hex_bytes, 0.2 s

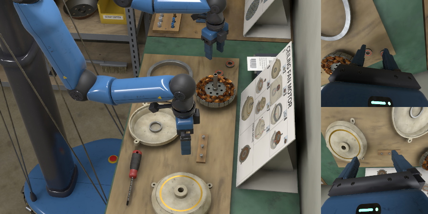R 2 1274 1052, 0 100 1, -4 -1 100, 94. L 127 1349 1528, -1 100 0, 75 1 66, 49. Base. Camera 1436, -4 73 68, 100 6 0

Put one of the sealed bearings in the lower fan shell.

85371F82480C7F57D60006937578C27E3808914795800800800
